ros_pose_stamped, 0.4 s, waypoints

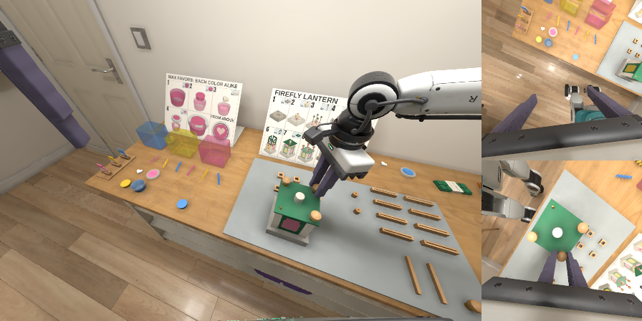R 400 -226 171, 0 0 -100, 100 8 0, 24. L 330 290 403, 0 0 -100, 18 -98 0, 128. Base. Camera 150 -3 543, 70 -3 -72, -4 -100 0
right_pose: {position: {x: 0.3999, y: -0.2255, z: 0.1711}, orientation: {x: -0.679, y: -0.734, z: 0.002, w: 0.001}}
right_gripper: {position: 0.0236}
left_pose: {position: {x: 0.3303, y: 0.2903, z: 0.4033}, orientation: {x: -0.996, y: -0.092, z: 0.001, w: 0.001}}
left_gripper: {position: 0.1280}
base: {forward: 0.0000, left: 0.0000, turn_left: 0.000}

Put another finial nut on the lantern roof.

right_pose: {position: {x: 0.3999, y: -0.2265, z: 0.1701}, orientation: {x: -0.724, y: -0.690, z: -0.001, w: -0.002}}
right_gripper: {position: 0.0137}
left_pose: {position: {x: 0.3307, y: 0.2902, z: 0.4032}, orientation: {x: -0.996, y: -0.092, z: 0.001, w: 0.001}}
